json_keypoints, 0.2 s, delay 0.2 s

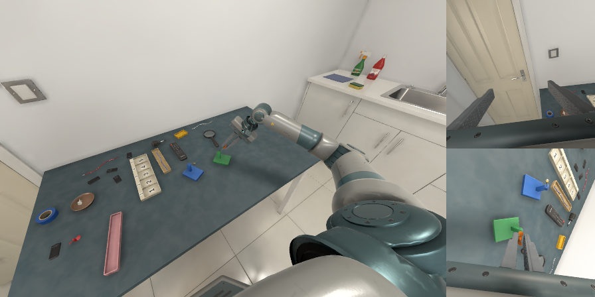R 643 -330 117, 40 41 -82, 70 44 56, 13. L 397 513 556, 91 27 -31, 25 -96 -11, 128. Base. Head -28 42. Camera 128 -41 635, 65 -35 -67, -47 -88 0
{"right": {"points": [594.9, -380.0, 214.8, 631.5, -337.8, 107.4, 654.5, -323.2, 126.0]}, "left": {"points": [287.5, 480.4, 592.7, 415.5, 441.8, 547.8, 378.5, 584.2, 564.1]}, "base": [0.0, 0.0, 0.000], "head": [-0.489, 0.735]}

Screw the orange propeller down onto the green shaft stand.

{"right": {"points": [594.7, -380.0, 213.9, 629.6, -330.4, 109.3, 656.5, -330.6, 122.5]}, "left": {"points": [287.7, 480.6, 592.5, 415.7, 442.0, 547.7, 378.8, 584.4, 563.8]}, "base": [0.0, 0.1, 0.000], "head": [-0.487, 0.734]}
